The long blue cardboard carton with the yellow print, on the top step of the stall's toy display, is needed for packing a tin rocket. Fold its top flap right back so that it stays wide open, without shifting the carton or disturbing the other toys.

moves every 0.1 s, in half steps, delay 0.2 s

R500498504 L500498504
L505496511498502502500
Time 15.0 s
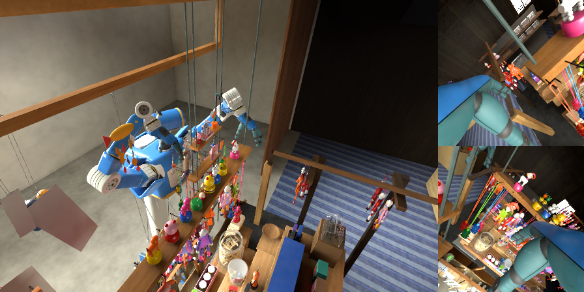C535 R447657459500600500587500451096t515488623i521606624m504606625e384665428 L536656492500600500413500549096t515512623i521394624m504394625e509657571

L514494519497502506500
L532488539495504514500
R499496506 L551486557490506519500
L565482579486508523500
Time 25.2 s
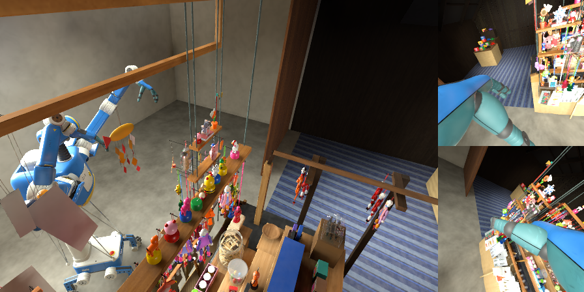C535 R339678493500600500597500523037t586566585i522616620m504620623e314687427 L377671631498591458400494493096t515512623i521394624m504394625e302688637

Rt501501496
Rt501500498
Rt501499500
R500498498
R506500499500502498500t501498501
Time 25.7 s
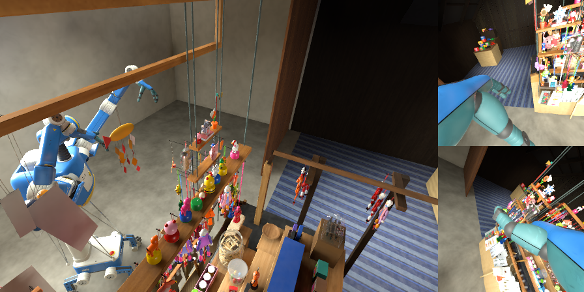C535 R339678493500600500597500523030t592573570i522616620m504620623e314687427 L377671631498591458400494493096t515512623i521394624m504394625e302688637

R516504500502504498500t501498501
R524506500502508498500t501498501
R532508501504510498500t501499501
R540510500504510496500t500499501e518512500
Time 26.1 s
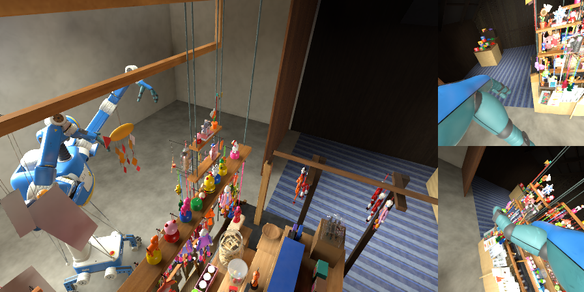C535 R342679493501600501598499521032t593571572i522616620m504620623e314687427 L376670631498591458400494493096t515512623i521394624m504394625e302688637

R548514499504512496500t500499501e524516498
R555518497505514494500t499499501e524518498
R560522498505514494500t498501501e522520496
R565524494505516492500t498501501e524522496
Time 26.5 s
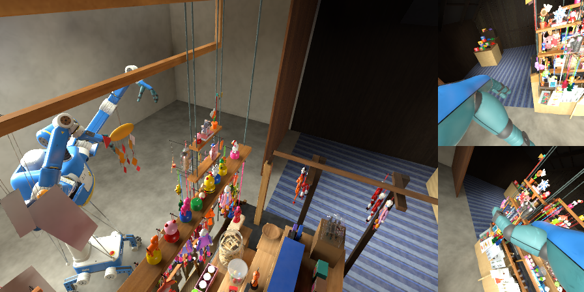C535 R351682494503600504599497513034t593569573i522616620m504620623e317689427 L376670631498591458400494493096t515512623i521394624m504394625e302688637

R569526493505518492500t498501501e526524497
R573530489507518491500t498501501e527528495
R578536488505520488500t499500502e525532492
R580540484505522488500t499500502e525534492
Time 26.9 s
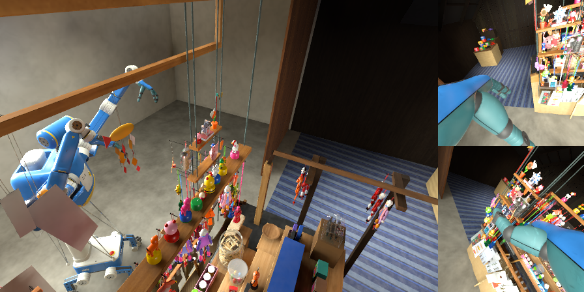C535 R365687493508600506600492502033t591570574i522616620m504620623e322694427 L376671631498591458400494493096t515512623i521394624m504394625e302688637

R580542480505522488500e525536492
R581544476505520486500t500499501e523540490
R579548472504520484500t500499501e519542488
R578552467502522484500t500499501e517542488
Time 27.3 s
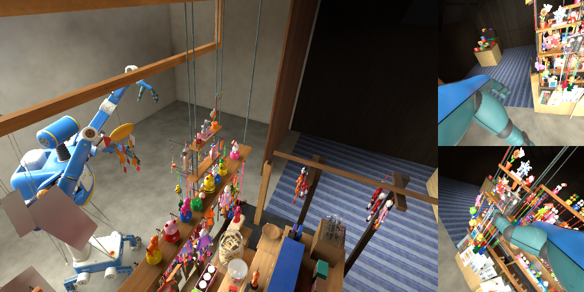C535 R382696489516598509598485486033t590570576i522616620m504620623e327700425 L377671631498591458400494493096t515512623i521394624m504394625e302688637

R574552465502522484500e515542487
R570554463500520482500e512544485
R566554458498520480500t500501499e508548483
R561556456498518480500t500502497e502546482
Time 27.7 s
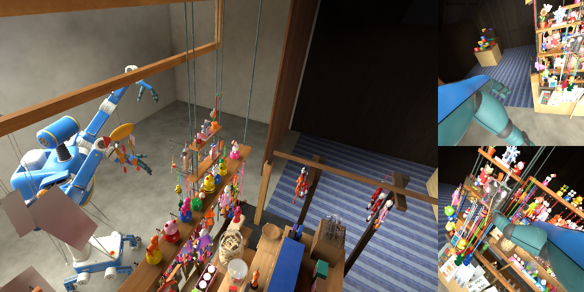C535 R399707483528596507593475472034t590569577i522616620m504620623e330709422 L377671630498591458400494493096t515512623i521394624m504394625e302688637

R555556453496518481500t500502496e500546482
R549554453496516481500t501502496e500546484
R543552452494516479500t500502496e494544481
R537550451492514479500t500502497e490542481
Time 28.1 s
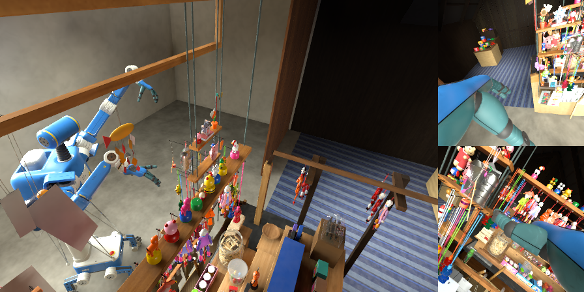C535 R412718474541591500584462461032t590571574i522616620m504620623e331718419 L377671631498591458400494493096t515512623i521394624m504394625e302688637

R529548455490512479500t500501498e488538483
R522546456490510481500e486538482
R518544458488506481500e482536482
R514540461488504481500t500499501e480534482
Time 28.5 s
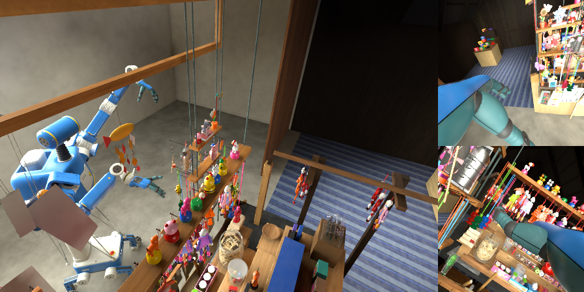C535 R421728464553584491574449456030t590573570i522616620m504620623e329726415 L377671630498591458400494493096t515512623i521394624m504394625e302688637

R508538465488504483500t501499501e479528484
R503536468488502483500t501499501e479526486
R501532472487502485500t501499501e479522486
R496530478487500487500t501499501e481522488
